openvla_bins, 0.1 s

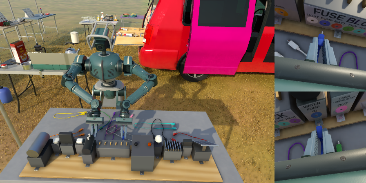R -288 290 1100, -4 98 -17, -100 -4 2, 12. L -91 295 1103, -3 98 -18, -100 -3 0, 12. Base. Camera 894, 2 -85 -52

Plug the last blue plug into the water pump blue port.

128 128 128 128 128 128 0 127 129 128 128 128 128 0 128 128 128
